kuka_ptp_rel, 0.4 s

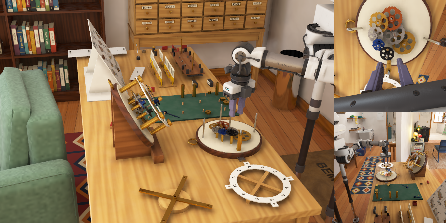R joints -85 99 82 116 79 93 32, 628 193 152, 0 0 -100, -90 -44 -1, 29. Torso joints 607. Base. Camera 1077 1433 848, -14 -87 -48, -99 15 2

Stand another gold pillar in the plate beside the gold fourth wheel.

PTP_REL {A1 10.59, A2 1.55, A3 1.01, A4 3.74, A5 -0.79, A6 -2.36, A7 -14.61}
